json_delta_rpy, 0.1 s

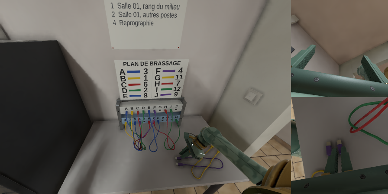R 311 -367 869, 20 46 -87, 92 -39 0, 9. L 219 348 1302, 0 -14 99, -90 -44 -6, 110. Base. Head -25 32. Camera 125 -38 1467, 77 -36 -53, -42 -91 0

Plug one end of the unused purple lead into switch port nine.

{"right": {"grip": 0.30}}
